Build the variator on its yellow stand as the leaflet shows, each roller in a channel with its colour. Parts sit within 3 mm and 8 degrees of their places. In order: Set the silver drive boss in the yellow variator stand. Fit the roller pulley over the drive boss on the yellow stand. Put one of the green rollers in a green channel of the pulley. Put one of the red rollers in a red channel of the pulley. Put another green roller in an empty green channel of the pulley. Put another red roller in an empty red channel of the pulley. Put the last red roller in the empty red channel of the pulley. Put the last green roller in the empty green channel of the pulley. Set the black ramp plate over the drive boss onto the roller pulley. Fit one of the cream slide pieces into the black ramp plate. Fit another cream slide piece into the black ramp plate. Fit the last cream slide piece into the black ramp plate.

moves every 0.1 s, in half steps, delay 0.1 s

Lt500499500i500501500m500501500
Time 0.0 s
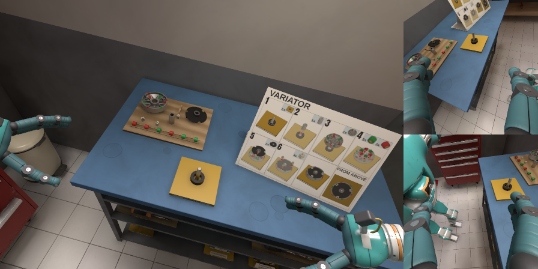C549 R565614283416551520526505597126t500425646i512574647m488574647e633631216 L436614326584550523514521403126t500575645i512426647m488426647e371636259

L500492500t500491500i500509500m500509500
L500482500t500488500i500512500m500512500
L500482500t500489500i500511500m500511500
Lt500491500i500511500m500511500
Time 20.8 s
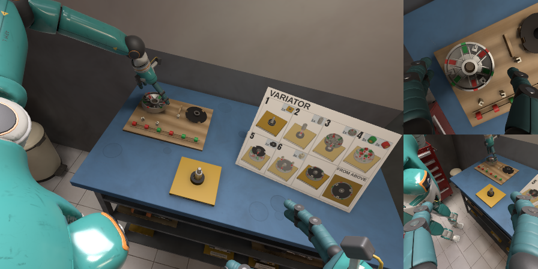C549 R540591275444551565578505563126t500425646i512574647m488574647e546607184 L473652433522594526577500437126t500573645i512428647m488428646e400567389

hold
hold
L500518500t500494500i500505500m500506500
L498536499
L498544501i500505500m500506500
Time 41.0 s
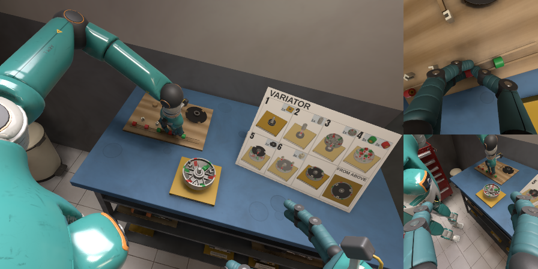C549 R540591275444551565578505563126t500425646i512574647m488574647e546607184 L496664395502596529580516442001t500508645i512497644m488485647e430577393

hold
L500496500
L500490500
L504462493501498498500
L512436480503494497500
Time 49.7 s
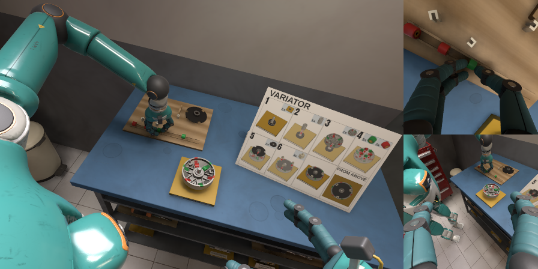C549 R540591275444551565578505563126t500425646i512574647m488574647e546607184 L484665395499598518596496528008t500514645i512487647m488490647e418575393

Lt500499499i500502499m500501499
Lt500496498i500504498m500502498
Lt500493496i500507496m500504497
Lt500492497
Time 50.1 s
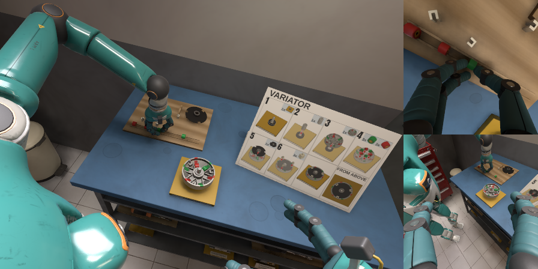C549 R540591275444551565578505563126t500425646i512574647m488574647e546607184 L484665395499598518596496528005t500513645i512487647m488494646e418575393

Lt500492497i500508497m500504499
hold
Lt500494498i500509497
Li500510497
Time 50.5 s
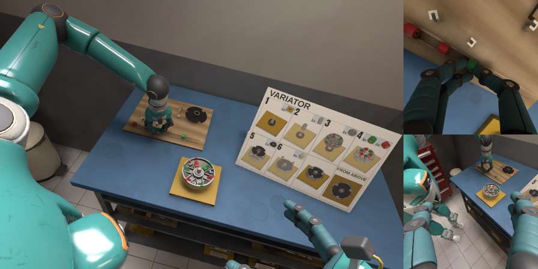C549 R540591275444551565578505563126t500425646i512574647m488574647e546607184 L484665395499598518596496528001t500511645i512487647m488498644e418575393

hold
hold
L501498498
L501490498
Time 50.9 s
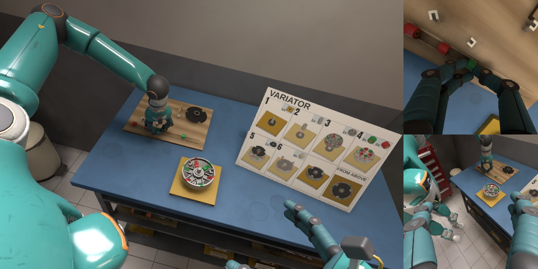C549 R540591275444551565578505563126t500425646i512574647m488574647e546607184 L484665395499598518596496528001t500511645i512487647m488498644e418575393

L504464493498498499500
L513440485497496497500
L530440460487494494500
L545450436479490492500
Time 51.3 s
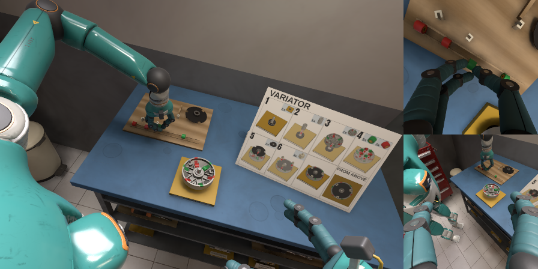C549 R540591275444551565578505563126t500425646i512574647m488574647e546607184 L486656392501599515595495530001t500511645i512487647m488498644e417573393

L552460423475486491500
L555464422474486491500
L555470420474486489500
L555474420474486489500e538500498
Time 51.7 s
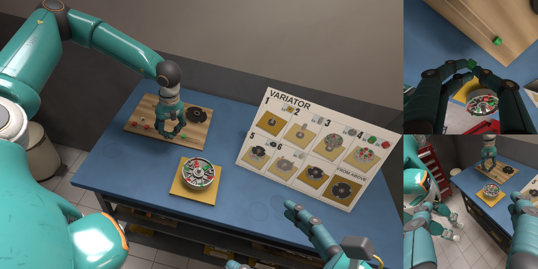C549 R540591275444551565578505563126t500425646i512574647m488574647e546607184 L498647375508600497591494540001t500511645i512487647m488498644e422573393

L556478418474486489500
L557484420476486489500
L556492418474488489500
L555496420474488489500
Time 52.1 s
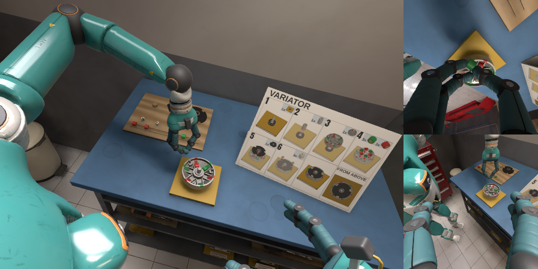C549 R540591274444551565578505563126t500425646i512574647m488574647e545607184 L511643357518596480586495551001t500511645i512487647m488498644e431574392

L552502423474486489500
L548512430476486489500
L531534455485492494500
L514552479e521524498
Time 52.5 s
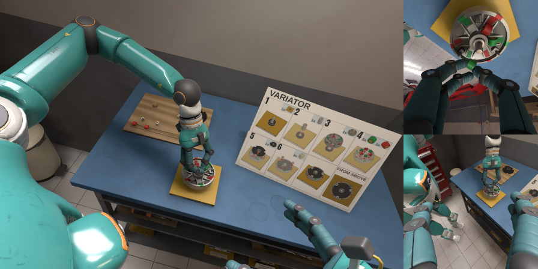C549 R540591274444551565578505563126t500425646i512574647m488574647e545607184 L522645341527590466581498559001t500511645i512487647m488498644e439579392

L504540493
L501516498
hold
L498502499
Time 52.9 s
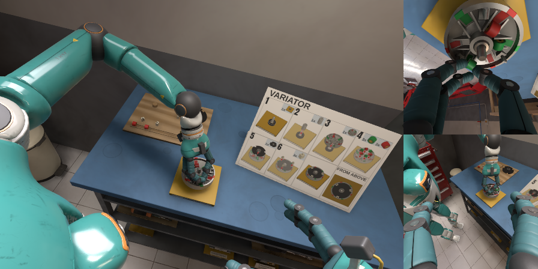C549 R540591275444551565578505563126t500425646i512574647m488574647e546607184 L523652339528590465580498559001t500511645i512487647m488498644e443583391

hold
hold
hold
hold
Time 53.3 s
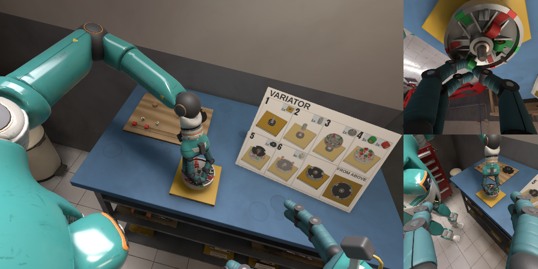C549 R540591275444551565578505563126t500425646i512574647m488574647e546607184 L523652339528590465580498559001t500511645i512487647m488498644e443583391

L501504502500502500500
L500508506
L501510504499502502500i500510496m500501500
L501510502499500504500
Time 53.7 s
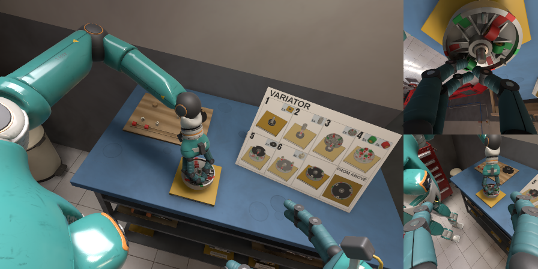C549 R540591275444551565578505563126t500425646i512574647m488574647e546607184 L523653340527590465581498559001t500511645i512487647m488498644e443583391

L502508501498500508500
L500504500497500512500
L502502501497500518500
L506504502496500524500
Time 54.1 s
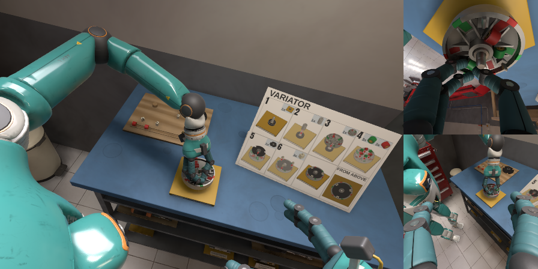C549 R540591275444551565578505563126t500425646i512574647m488574647e546607184 L523655340521591463581505558001t500511645i512487647m488499644e445585391

L510504501494500528500
L510504501494500528500
L506502502497500518500
hold
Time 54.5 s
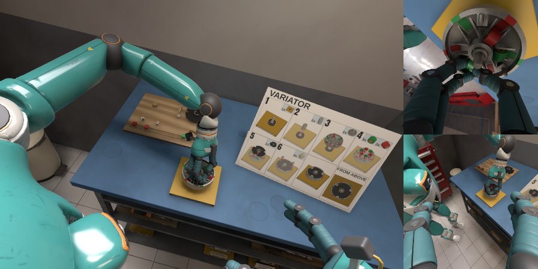C549 R540591275444551565578505563126t500425646i512574647m488574647e546607184 L525655340503591459578523558001t500511645i512487647m488499644e453587387

hold
Lt500495498i500508497
L501500498t500498499i500503499
Lt500501500i500499500m500499500
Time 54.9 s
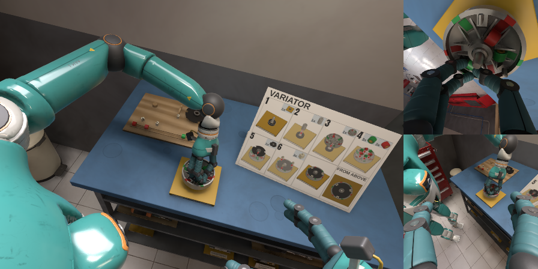C549 R540591275444551565578505563126t500425646i512574647m488574647e546607184 L525655340502591459578524558001t500511645i512487647m488499644e455587387

Lt500502500i500498500m500497500
Lt500503500i500497500m500496500
L500498500t500503500i500496500m500495500
L500492500t500503500i500496500m500497500
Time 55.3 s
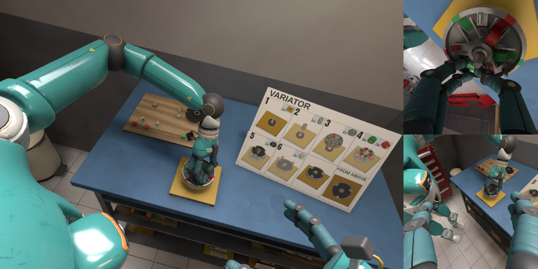C549 R540591275444551565578505563126t500425646i512574647m488574647e546607184 L525655340502591459578524558006t500514645i512486647m488496644e455587387

L500484500t500501500i500496500
L498472499i500496500
L498464499i500498500
L500462500i500502500m500493501
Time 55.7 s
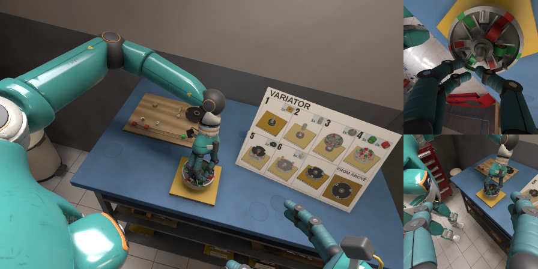C549 R540591275444551565578505563126t500425646i512574647m488574647e546607184 L524651340502591459578524558011t500516645i512482647m488494644e454585387

L500470500m500492502
L500484500i500503500
Li500502500m500495501
hold
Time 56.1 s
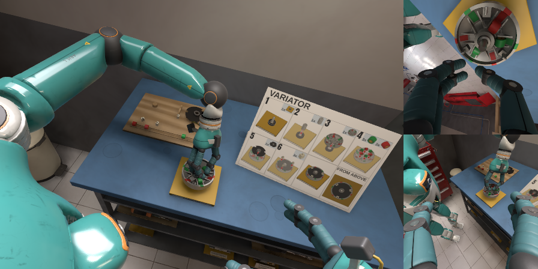C549 R540591275444551565578505563126t500425646i512574647m488574647e546607184 L524645340502591459578524558013t500516645i512484647m488487646e454582387

hold
L487490515504504499500t500508500i500493500m500492501
L473482532511508499500
L464488540513508499500
L462498541512508501500
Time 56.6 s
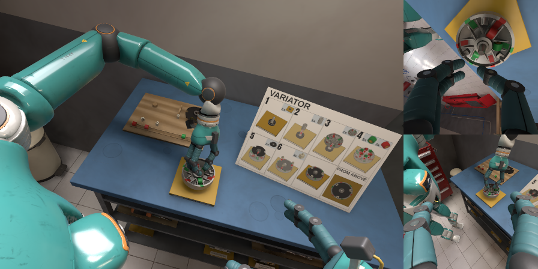C549 R540591275444551565578505563126t500425646i512574647m488574647e546607184 L522643343502593462580522557023t500521646i512481647m488481647e451580388

L462504541512508501500
L461506543513510499500
L447508556517512498500
L435508571521514498500e437472510
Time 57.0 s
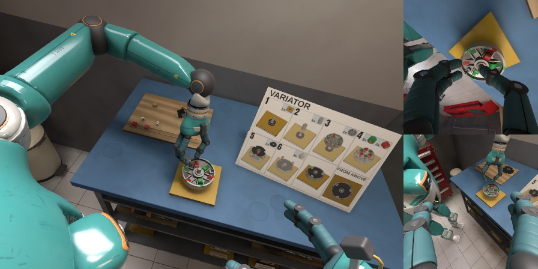C549 R540591275444551565578505563126t500425646i512574647m488574647e546607184 L513644352499596471583517553029t500524645i512478647m488478647e443578391

L429510578523516498500e431474508
L429512578523516498500e430482506
L427516577525516501500
L428514580525516501500
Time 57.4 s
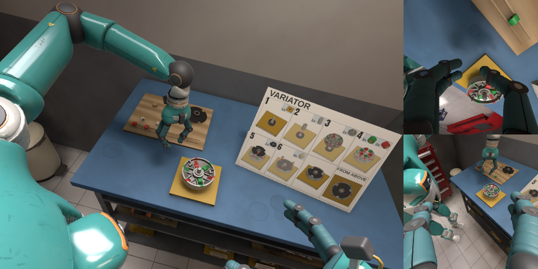C549 R540591274444551565578505563126t500425646i512574647m488574647e546607184 L497646369498599488589507545029t500524645i512478647m488478647e428573393

L429518578523516500500
L429520576523516498500
L432524574525516499500
L438530566523514498500
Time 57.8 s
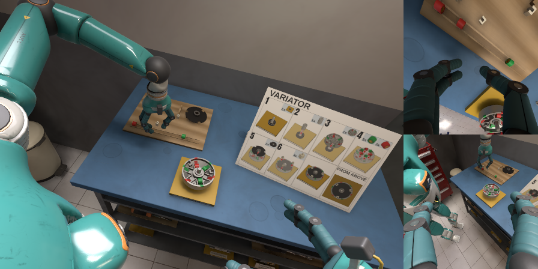C549 R540591275444551565578505563126t500425646i512574647m488574647e546607184 L481650387498600506594499535029t500524645i512478647m488478647e412570392

L459544545515508500500
L480556521506504500500
L494540507
L498518501
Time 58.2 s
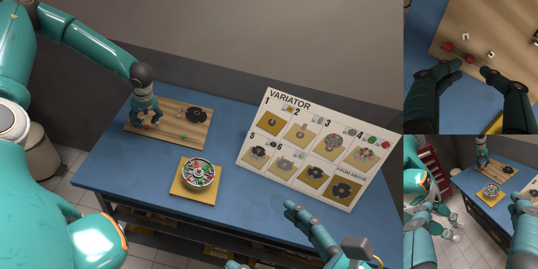C549 R540591274444551565578505563126t500425646i512574647m488574647e546607184 L471659397499598518596496527029t500524645i512478647m488478647e405569391

hold
hold
hold
L502512501t500496500i500505500m500505500
